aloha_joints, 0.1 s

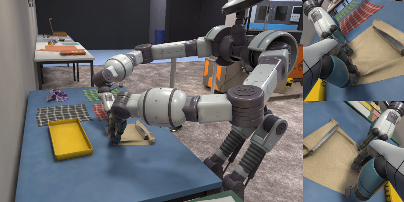R joints 103 39 -90 84 112 -54 -57, 770 -80 875, 4 2 -100, 1 100 2, 50, tips 21 22 153, 30 93 155, 6 93 154. L joints 100 38 -87 83 111 -53 -59, 778 60 872, 7 -7 -100, 0 100 -7, 0, tips 19 -50 154, 31 -61 155, 7 -62 155. Torso joints 454. Base. Camera 1045 1103 1433, -36 -87 -33, -93 37 4
[1.752, 0.664, -1.516, 1.448, 1.936, -0.923, -1.026, 0.00, 0.019, -0.050, 0.154, 0.031, -0.061, 0.155, 0.007, -0.062, 0.155, 1.802, 0.683, -1.576, 1.461, 1.949, -0.949, -0.997, 0.42, 0.021, 0.022, 0.153, 0.030, 0.093, 0.155, 0.006, 0.093, 0.154, 0.454, 0.000, 0.000, 0.000]

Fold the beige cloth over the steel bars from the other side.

[1.748, 0.663, -1.515, 1.444, 1.936, -0.922, -1.031, 0.00, 0.026, -0.084, 0.138, 0.028, -0.040, 0.145, 0.007, -0.050, 0.149, 1.799, 0.683, -1.576, 1.461, 1.947, -0.946, -0.997, 0.43, 0.021, 0.022, 0.153, 0.030, 0.093, 0.155, 0.006, 0.093, 0.154, 0.454, 0.000, 0.000, 0.000]
